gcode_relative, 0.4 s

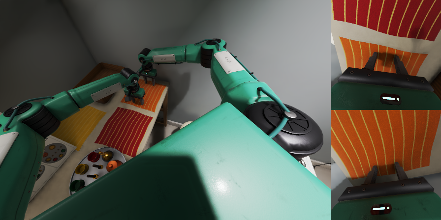R 702 -266 773, 0 0 -100, 80 60 0, 52. L 582 -117 777, 0 0 -100, 76 65 0, 51. Base. Head -32 57. Camera 116 -39 1360, 46 -29 -84, -53 -85 0

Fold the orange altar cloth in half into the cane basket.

T1 G91 G1 X-0.4 Y0.5 Z-1.7 A0.0 B0.0 C0.0 S48.9
T2 G91 G1 X0.8 Y0.3 Z-2.6
